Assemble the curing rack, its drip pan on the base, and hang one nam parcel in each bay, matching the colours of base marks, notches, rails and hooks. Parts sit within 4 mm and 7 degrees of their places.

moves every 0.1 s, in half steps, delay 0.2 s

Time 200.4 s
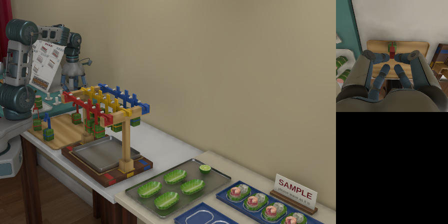C522 R392676726500600500500500400023t500479657i521500658m500521657r479500657e357590666

R502516501500506500500
R503532502500510500500
R503536502
R500532500t500504500i495500500m500496500r505500500
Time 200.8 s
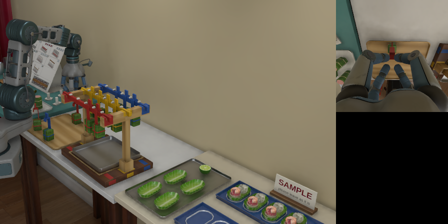C522 R392679726500600500496500400023t500479657i521500658m500521657r479500657e358591668

R500520500
R500508500t500504500i495500500m500496500
Rt500501500i498500500m500499500r501500500
Rt500503498i494500497m500494497r506500497
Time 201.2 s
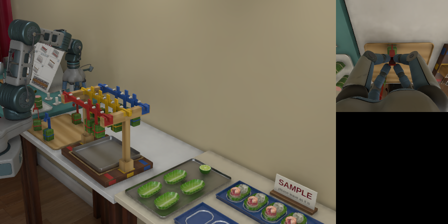C522 R393684726500600500496500400016t500482657i517500658m500518657r483500657e358591669

Rt500506497i490500495m500490495r510500495
Rt500507497i488500494m500488495r512500494
Rm500490495
Rr509500496
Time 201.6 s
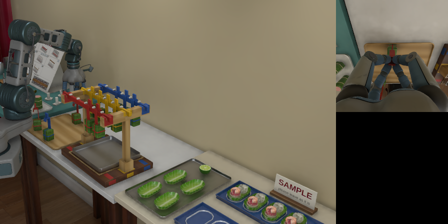C522 R393684726500600500496500400011t500484656i514500656m500515656r487500656e358591669

R500496500
R500476500r508500496
R501450498500498500500
R498418496504488498500
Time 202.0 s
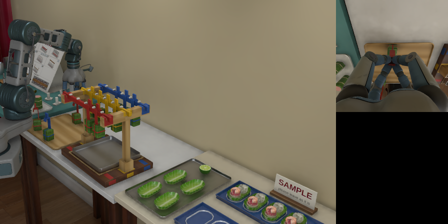C522 R393682726500600500496500400011t500485656i514500656m500514656r487500656e358591668

R496394495505472496500
R494386491507452493500
R492392483509436489500
R489404459508428488500
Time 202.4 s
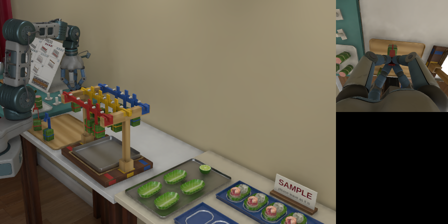C522 R392662725503600504516504401010t500485656i514500656m500514656r487500656e354589660

R487420436506426487500
R486448416500426488500
R485474402495426489500
R485488395489426491500
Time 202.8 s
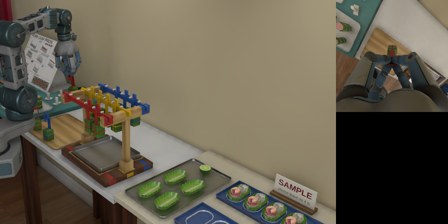C522 R390646716507599512559505420010t500485656i514500656m500514656r487500656e350588648

R486492393488426490500
R485494395487426491500
R485494392488426492500
R488494391488426492500
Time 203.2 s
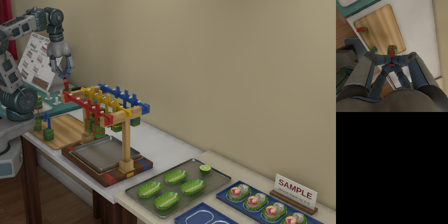C522 R387642691510599511595494469010t500485656i514500656m500514656r487500656e334594631

R489494390488426492500e467542445
R485492392486426493500e477542440
R486492393486426493500e492542428
R493492390486426493500e500540423
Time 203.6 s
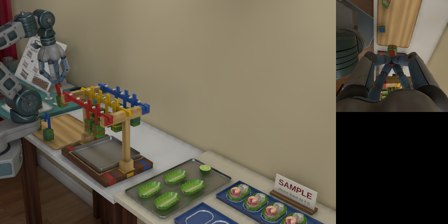C522 R385641668511599509596487524010t500485656i514500656m500514656r487500656e329603616

R496492392484426495500
R513490396486426500500
R535490399485426505500
R560490408486426507500
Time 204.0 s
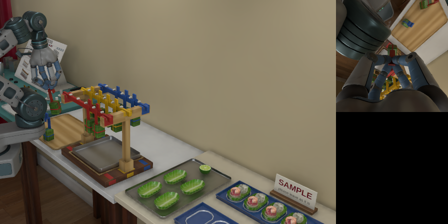C522 R385639645511599507568487572010t500485656i514500656m500514656r487500656e331610599

R577488419486428510500t500506497i491499496m501492496r508499496
R589490427489432510500
R592492433492440509500
R580496452495462504500
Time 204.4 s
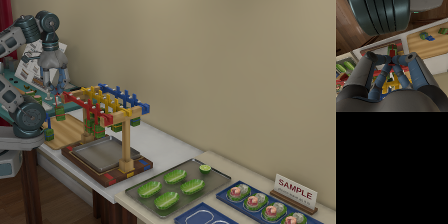C522 R401636628502600502523497597010t500485656i514500657m500515656r487500656e342598592

R562498471497486501500
R535500487
hold
hold
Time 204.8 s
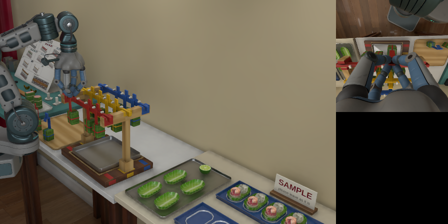C522 R414636621499600500506500600010t500485656i514500657m500515656r487500656e350592595

hold
R514500512500498500500
R525500524500494500500
R533508529500492500500i491499495m501491496r508499496
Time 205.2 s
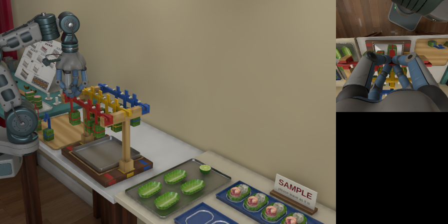C522 R414636621500600500506500600010t500485656i514500657m500515656r487500656e350592595

R530518527500492500500t500505498i493499496m501493497r506499497
R520524518t500502499i498500499m500498499r502500499
R507526507t500499500i501500500m500501500r499500500
R500518500t500497500i503500500m500503500r497500500
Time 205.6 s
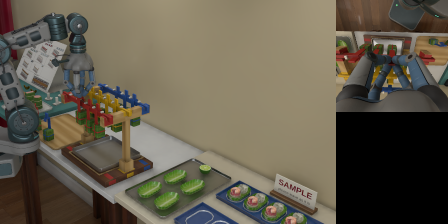C522 R420638627500600500500500600011t500485656i514500657m500515656r487500656e356590598

Rt500497500i503500500m500503500r497500500
hold
hold
R500478500t500499500i503500500m500502500r497500500
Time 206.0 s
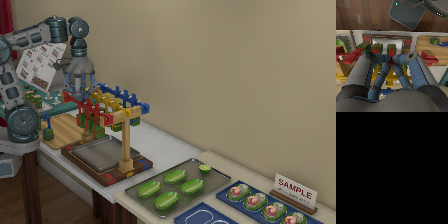C522 R420641627500600500500500600017t500481656i517500657m500518656r484500656e356590598

R499454502500496500500t500498501i504500501m500502501r496500501
R493432507500486500500m500502501
R482420520500472500500m500502501
R457430548500460500500i501500500
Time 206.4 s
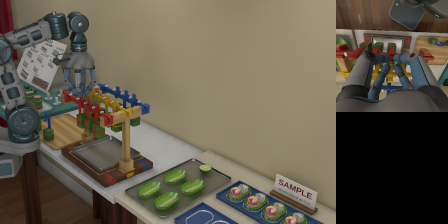C522 R420633628500600500496500600021t500480657i520500657m500520657r480500657e357590599

R432452578500454500500t500499500r499500500
R418474592499450502500
R413492596499450502500
R413514596501450503500
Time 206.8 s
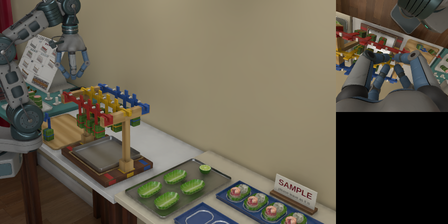C522 R407621641501600500465501594023t500479657i521500657m500521657r479500657e358591601

R416532595501448503500
R421554587501448503500
R428574580502450501500
R439592568502450501500
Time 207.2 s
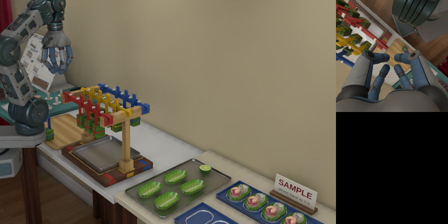C522 R389628660501600499433501574023t500479657i521500657m500521657r479500657e361592601

R447604559502448501500
R454612551502448504500e524498504
R459618545502450504500e527496513
R465622539502454501500e526494522
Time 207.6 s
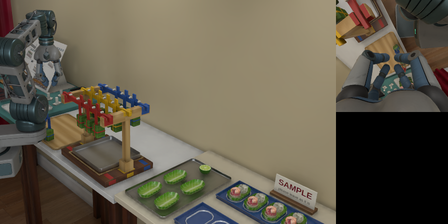C522 R377648673500600499410501544023t500479657i521500657m500521657r479500657e365593603

R468616534501462498500e512492532
R479592522503476499500e506492528
R490564508e503494517
R498534499e501498506
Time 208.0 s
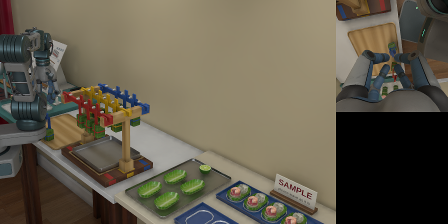C522 R370670679500600499402501520023t500479657i521500657m500521657r479500657e368592608

hold
R500502500
hold
R500500500500504500500
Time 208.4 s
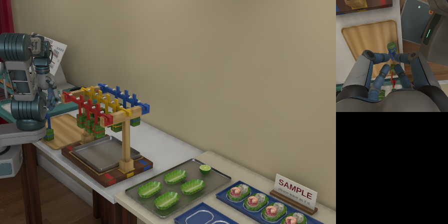C522 R370676680500600500402500518023t500479657i521500657m500521657r479500657e368591610

R500500500500524500500
R500500500500546500500
R500500500500562500500
R500500500500570500500
R500500500500574500500
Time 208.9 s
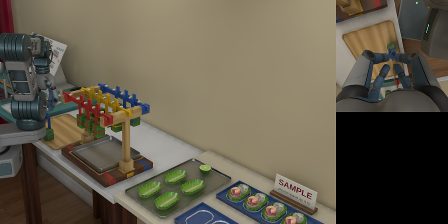C522 R370676680500600500406500535023t500479657i521500657m500521657r479500657e368591610

R500500500500574500500
R500500500500574500500
R500500500500574500500
R500500500500568500500
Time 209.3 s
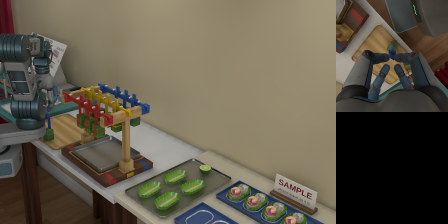C522 R370676680500600500443500582023t500479657i521500657m500521657r479500657e367592610

R501500498499558502500e503498499
R501500498499534502500
R501500498500512500500
hold
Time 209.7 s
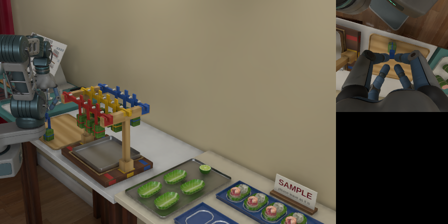C522 R370676680500600500485500599023t500479657i521500657m500521657r479500657e367592610

hold
R500516500500494500500
R499532502500492500500e511490512
R499536502e516486515
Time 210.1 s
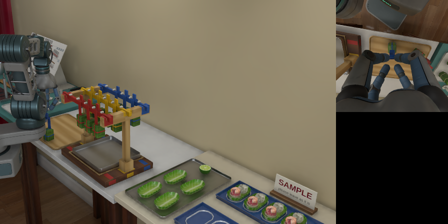C522 R370676680500600500487500599023t500479657i521500657m500521657r479500657e367592611

R499530497t500505500i495500500m500495500r504500500e513490513
R498518499e507494507
R500508500i495500500m500495500r504500500e505496503
Rt500501499i498500499m500498499r502500499
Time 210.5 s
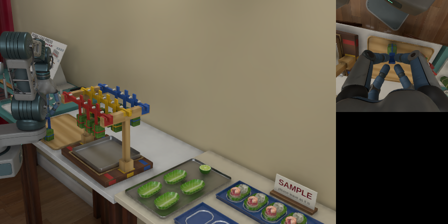C522 R370683680500600500484500599019t500481657i519500657m500519658r480500657e369590614

Rt500504498i494500497m500493497r506500497
Rt500507497i489500495m500489495r510500495
Rt500508497i488500494m500488494r511500495
hold
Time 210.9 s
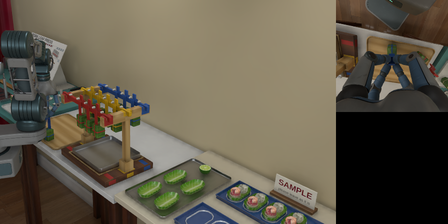C522 R370684680500600500484500599012t500484656i515500657m500515657r484500656e370590614

hold
R500496500
R500478500
R500454500
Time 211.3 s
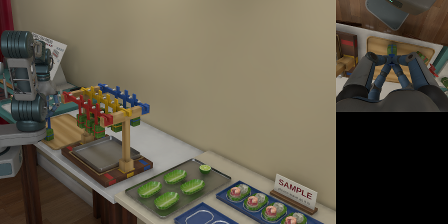C522 R370684680500600500484500599009t500486656i514500656m500514656r485500656e370590614

R498426499502510501500
R499408497504522501500e504506464
R500406493507544500500
R500412488509562501500
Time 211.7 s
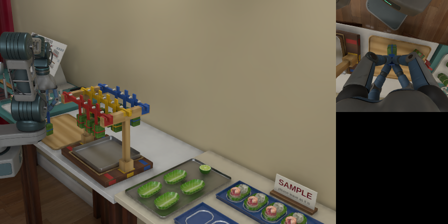C522 R369672680500600501489499599009t500486656i514500656m500514656r485500656e370591607

R498416489509570504500
R498420489511572505500
R500428488510566507500e495516478
R502436489508558505500e480518487
